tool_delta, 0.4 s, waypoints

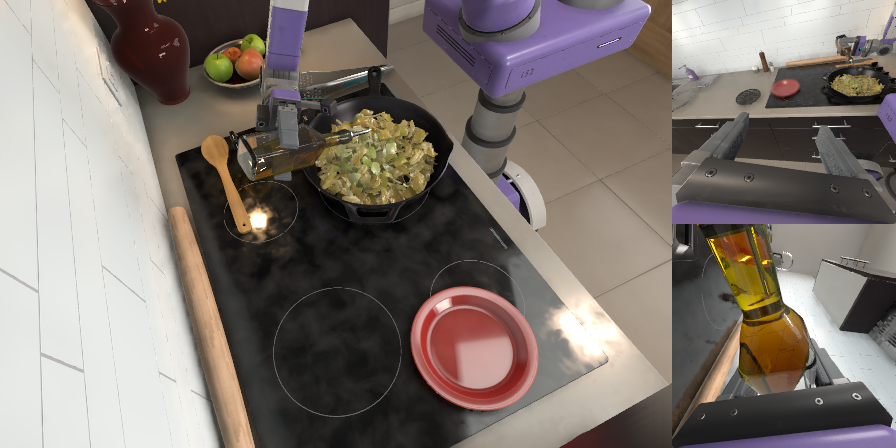R -114 490 451, 13 -6 -99, 31 -95 10, 61. L 649 348 531, -75 38 -53, -43 33 84, 94. Camera 670, -5 84 55, 100 7 0

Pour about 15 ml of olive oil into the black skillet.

R495500491500500500490 L500500499
